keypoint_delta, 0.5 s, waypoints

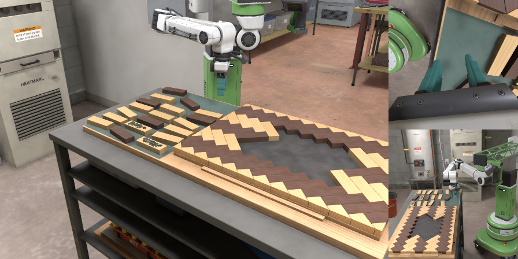R 101 522 1377, 0 100 0, -20 0 -98, 46. Base. Camera 618, -1 45 89, 100 2 0

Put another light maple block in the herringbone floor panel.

R500500500 B595566394
